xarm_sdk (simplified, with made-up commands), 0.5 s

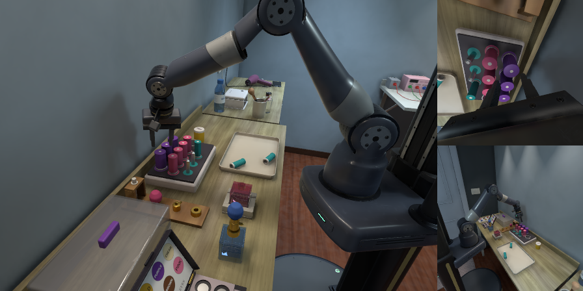R 597 -218 944, 7 -28 -96, 99 13 3, 45. Base. Camera 527 545 1344, -13 -87 -48, -99 13 4
arm.set_servo_cartesian([597.5, -217.8, 944.3, 178.0, 16.3, 96.8])
arm.set_gripper_position(346)
base.move(0.0, 0.0, 0.0)

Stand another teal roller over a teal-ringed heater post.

arm.set_servo_cartesian([531.1, -231.8, 949.9, 167.7, 5.4, 81.7])
arm.set_gripper_position(323)
base.move(-0.1, -0.1, 0.0)
